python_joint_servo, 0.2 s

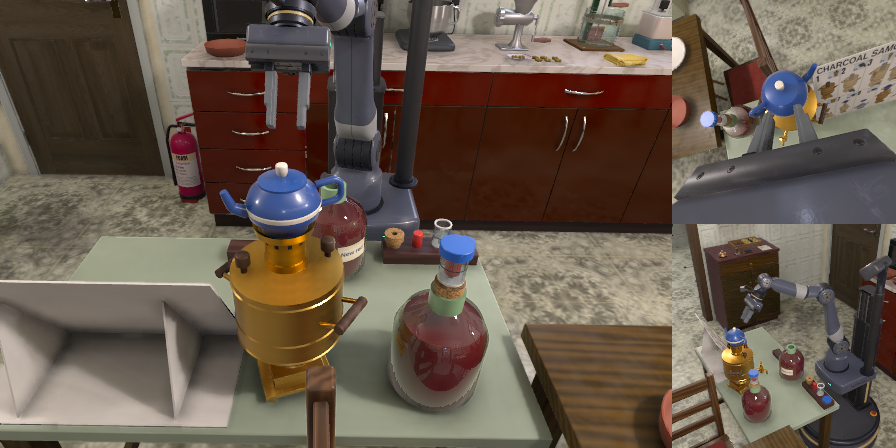R joints 17 22 44 8 80 -14, 595 -130 444, 58 -3 -82, -3 -100 1, 30. Torso joints 309. Base. Camera 1191 -64 672, -83 1 -56, 0 100 1
arm.servo_j([0.297, 0.378, 0.764, 0.145, 1.399, -0.251])
arm.gripper.move(0.030)
torso.move(0.309)
base.move(0.000, 0.000, 0.000)

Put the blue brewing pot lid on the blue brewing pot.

arm.servo_j([0.322, 0.267, 0.890, 0.158, 1.390, -0.276])
